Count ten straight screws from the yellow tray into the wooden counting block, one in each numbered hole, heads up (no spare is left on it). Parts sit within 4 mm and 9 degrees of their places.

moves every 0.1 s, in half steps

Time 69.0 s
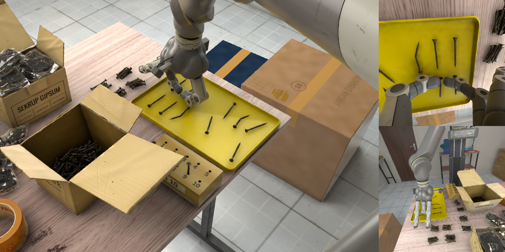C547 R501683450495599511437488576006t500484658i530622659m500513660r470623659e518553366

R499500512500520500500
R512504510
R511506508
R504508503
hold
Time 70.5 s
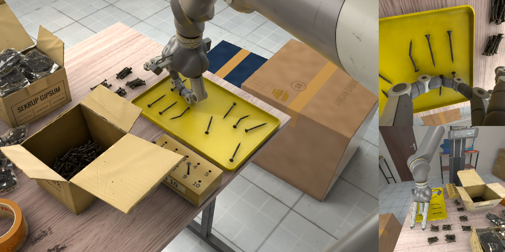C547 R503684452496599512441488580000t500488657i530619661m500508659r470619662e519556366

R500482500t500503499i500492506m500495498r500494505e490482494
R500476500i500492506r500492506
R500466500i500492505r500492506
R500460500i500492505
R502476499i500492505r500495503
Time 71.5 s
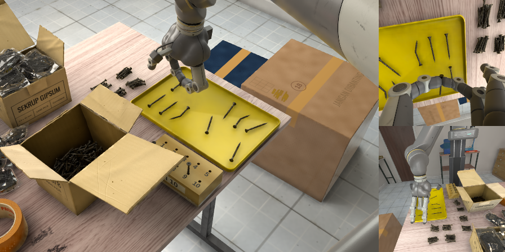C547 R502675451494599511441488580000t500488658i530597675m500508660r470604672e517547366

R500470478490504525500i500497501r500495503
R498470468486504531500
R496478460485504532500
R491484455483502533500
R492486453483502533500
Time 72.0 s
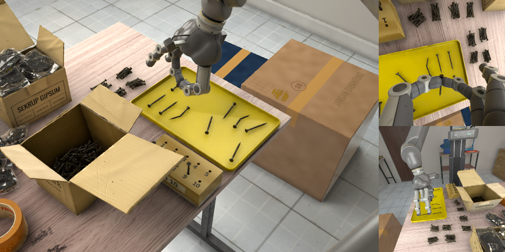C547 R500669441466594499449482584000t500488658i530594676m500508660r470600675e532535371

R494488452483504533500
R492486453481504534500
R491488451480504532500
R493488450480504532500
R493486450478502533500
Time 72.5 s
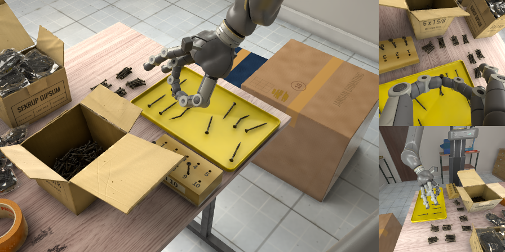C547 R498665427440579486457483589000t500488658i530594676m500508660r470600675e549533375

R493484450478502533500
R491484451480502532500
R491484451480502532500e541528507
R492484453477502531500e538536506
R491484455477500531500
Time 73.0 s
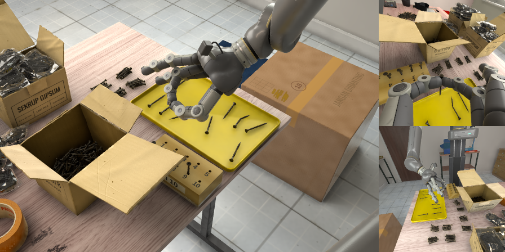C547 R495659414420554475463488592000t500488658i530594676m500508660r470600675e562539377

R492482457477500531500
R493482459477500531500t500504497m500495498
R493488459479498530500
R492494461479498530500
R495506471483498524500
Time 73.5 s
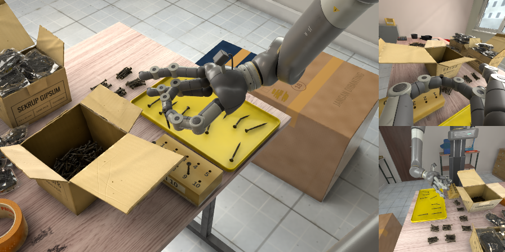C547 R493655403409524467465496594000t500488658i530594676m500508660r470600675e572553377

R497518481488498517500
R497514490
R498506496497500504500
hold
hold
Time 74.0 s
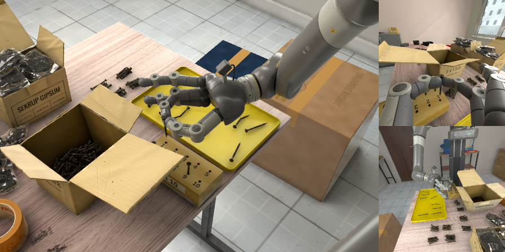C547 R492658401408517465464498593000t500488658i530594676m500508660r470600675e573562376

R501512502
R500526500
R499526498
R500520500
R504520500
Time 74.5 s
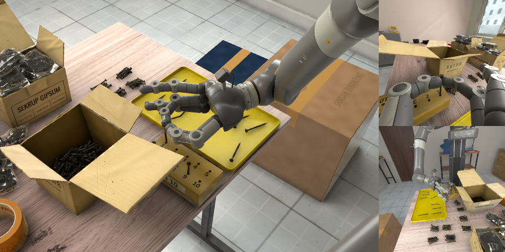C547 R492663401408517465464498593000t500488658i530594676m500508660r470600675e572567375

R507524501
R505526502
R503528501
R501522502
R500514500
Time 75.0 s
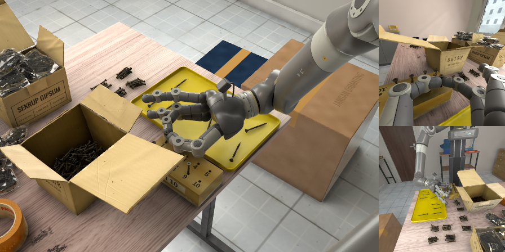C547 R493670401408517465464498593000t500488658i530594676m500508660r470600675e571575373

R500506500
R500502500501500497500
hold
R500500500500500500500
hold
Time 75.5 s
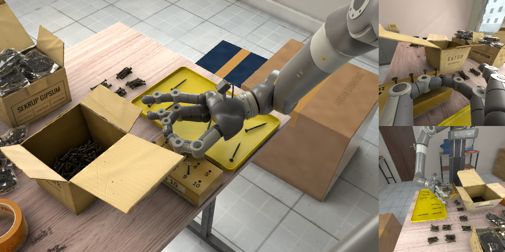C547 R493670401408517465464498593000t500488658i530594676m500508660r470600675e571575373

hold
Rt500503498m500497499
Rt500501499m500499499
Rt500499500m500501500
Rt500497500m500502500
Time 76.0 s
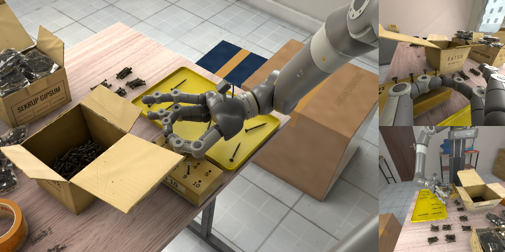C547 R493670401408517465464498593000t500488658i530594676m500509660r470600675e571576373

Rt500496500m500504500
Rt500497500i500514493m500504500r500511493
Ri500520489r500514491
Ri500520488r500515490
Ri500516489r500514490
